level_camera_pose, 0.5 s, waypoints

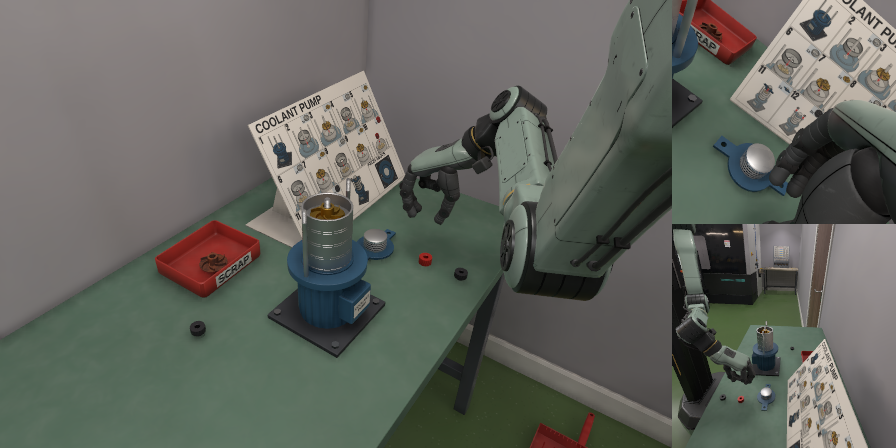R 186 547 817, 0 100 0, -82 0 58, 34, tips 19 30 149, 30 83 150, 8 83 150, -14 49 79. Camera 678, 1 58 82, 100 -1 0
R547637454500600500418500558034t500500500i500500500m500500500r500500500

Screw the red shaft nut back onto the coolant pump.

R549652454500600500418500558035
